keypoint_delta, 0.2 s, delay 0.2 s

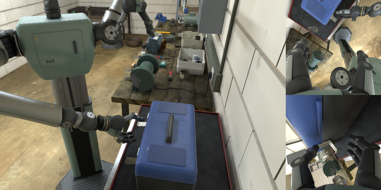R -32 614 700, 77 49 40, -46 87 -18, 78, tips 0 -49 145, 23 47 146, 0 47 146, -23 47 147. L -36 232 845, -1 100 0, -93 -1 -37, 126, tips 0 76 145, 23 -74 147, 0 -74 147, -23 -74 147. Camera 1687, 0 53 85, 100 0 0

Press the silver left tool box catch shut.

R510532540495467518513486518t500500500i500500500m500501500r500500500 L500500500500501500500500500
